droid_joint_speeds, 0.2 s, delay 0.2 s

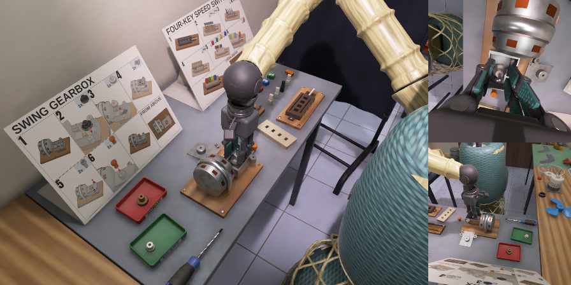R joints 123 20 78 120 -62 -76 7, 500 104 96, 0 -1 -100, 100 -6 0, 30. Torso joints 394. Camera 190 639 761, 41 -56 -72, -81 -59 0

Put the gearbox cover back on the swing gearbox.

[0.18, -0.02, 0.00, -0.20, 0.22, -0.14, 0.28, 0.73, -0.004]
